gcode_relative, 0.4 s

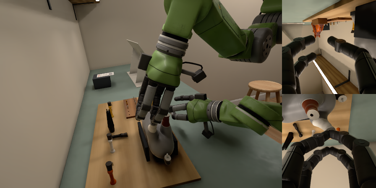R 636 -64 164, 38 -12 -92, 25 97 -2, 0, tips 18 -3 146, 18 7 146, -18 6 146, -18 -4 147. L 494 -215 80, 37 -90 -22, 93 37 7, 21, tips 18 4 145, 18 -33 147, -18 -33 146, -18 108 124. Base. Camera 733 260 359, -24 -89 -38, -94 31 -12

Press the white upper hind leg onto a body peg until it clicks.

T1 G91 G1 X-0.1 Y-0.3 Z-3.4 A0.0 B0.0 C0.0 S0.5
T1 M100 (thumb) 0.4 14.5 -16.6
T1 M100 (index) 0.0 -15.9 -26.0
T1 M100 (middle) 0.0 -15.7 -25.3
T1 M100 (ring) 0.0 15.4 -26.4
T2 G91 G1 X0.0 Y0.0 Z0.0 A0.0 B0.0 C0.0 S21.7
